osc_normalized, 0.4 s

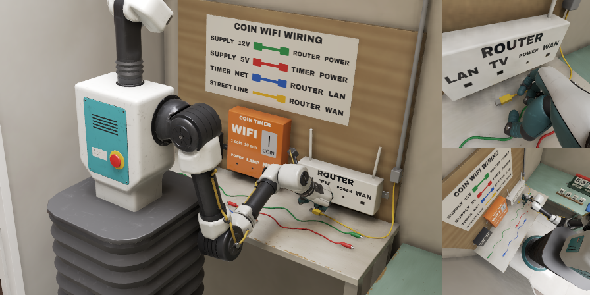R 518 -281 60, 39 36 -85, 67 -74 0, 16, tips 17 25 106, 17 68 107, 6 43 74, -10 40 66, -21 39 59. Base. Camera -978 -921 969, 76 51 -41, 56 -83 2

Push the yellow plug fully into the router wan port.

[0.109, 0.003, -0.139, 0.000, 0.000, 0.000, 0.63, 0.000, -0.033, 0.007, -0.004, 0.048, 0.016, 0.000, 0.000, 0.004, 0.000, 0.000, 0.014, 0.000, 0.000, 0.013, 0.000, 0.000, 0.000]
